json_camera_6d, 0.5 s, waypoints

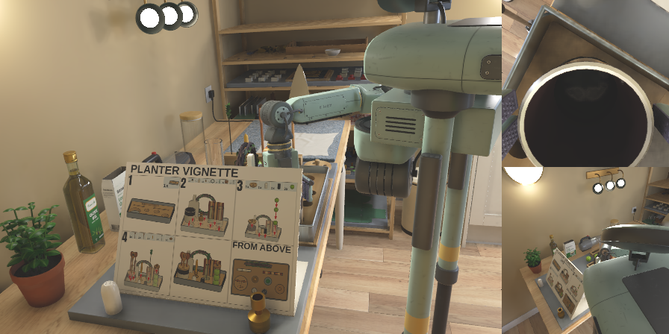R 92 100 1145, 11 96 24, -97 16 -21, 120. Base. Camera 625, -7 -93 -37
{"arm": {"position": [0.092, 0.100, 1.145], "rotation": [0.237, 0.211, -0.948, -0.966, 0.158, -0.207], "gripper": 0.120}, "base": [0.000, 0.000, 0.000]}

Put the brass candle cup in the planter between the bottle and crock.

{"arm": {"position": [0.083, 0.010, 1.107], "rotation": [0.247, 0.219, -0.944, -0.963, 0.162, -0.214], "gripper": 0.079}, "base": [0.000, 0.000, 0.000]}
